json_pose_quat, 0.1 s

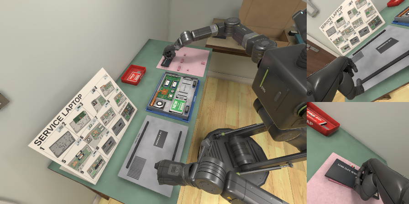R 509 -554 12, 6 -4 -100, 86 -51 7, 0, tips 18 38 106, 19 52 108, 6 44 70, -10 40 62, -21 39 56. L 595 300 70, 5 -2 -100, -92 38 -6, 11, tips 17 -28 106, 18 -66 108, 7 -43 74, -10 -40 66, -22 -39 59. Base. Camera 637 473 697, 0 -66 -76, -100 3 -3
{"right": {"position": [0.509, -0.554, 0.012], "rotation": [0.031, 0.867, 0.496, 0.017], "gripper": 0.000, "thumb": [0.018, 0.038, 0.106], "index": [0.019, 0.052, 0.108], "middle": [0.006, 0.044, 0.070], "ring": [-0.010, 0.040, 0.062], "little": [-0.021, 0.039, 0.056]}, "left": {"position": [0.595, 0.300, 0.070], "rotation": [0.015, -0.557, 0.830, -0.023], "gripper": 0.011, "thumb": [0.017, -0.028, 0.106], "index": [0.018, -0.066, 0.108], "middle": [0.007, -0.043, 0.074], "ring": [-0.010, -0.040, 0.066], "little": [-0.022, -0.039, 0.059]}, "base": [0.000, 0.000, 0.000]}

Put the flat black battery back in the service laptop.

{"right": {"position": [0.508, -0.554, 0.009], "rotation": [0.030, 0.867, 0.497, 0.015], "thumb": [0.021, 0.061, 0.089], "index": [0.025, 0.029, 0.089], "middle": [0.006, 0.044, 0.067], "ring": [-0.010, 0.040, 0.059], "little": [-0.020, 0.039, 0.054]}, "left": {"position": [0.595, 0.299, 0.070], "index": [0.018, -0.065, 0.108], "ring": [-0.010, -0.041, 0.066], "little": [-0.021, -0.039, 0.059]}}
